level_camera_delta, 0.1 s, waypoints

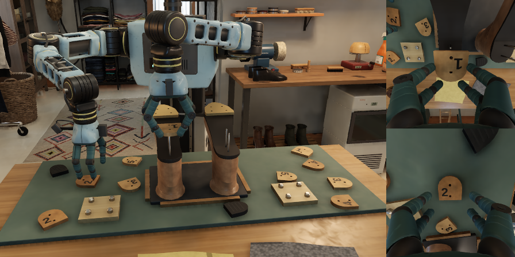R -280 439 817, 0 100 0, 4 0 100, 67, tips 19 -42 131, 19 41 131, -19 41 131, -19 -41 131. L -54 284 706, 0 100 0, 99 0 13, 54, tips 19 36 131, 19 -35 131, -19 -22 129, -19 22 129. Base. Camera 1383, 0 37 93, 100 0 0

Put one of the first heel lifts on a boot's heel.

R500500500500500500499t500500500i500500500m500500500r500500500 L498516514500501500485t500491499i500512498m500500500r500500500 B500500500
